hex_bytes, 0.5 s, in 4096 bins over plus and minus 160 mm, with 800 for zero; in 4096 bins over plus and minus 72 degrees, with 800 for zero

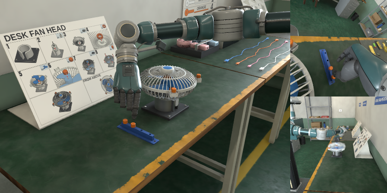R -26 405 745, 0 100 0, 10 0 -99, 14, tips 15 26 124, 15 68 125, 7 43 74, -10 40 66, -21 39 60. Base. Camera 478, 1 43 90, 100 -2 0

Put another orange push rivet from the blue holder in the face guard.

8007F59BB7F17FF802D99800800800800800800800800800800800800800800800800800800
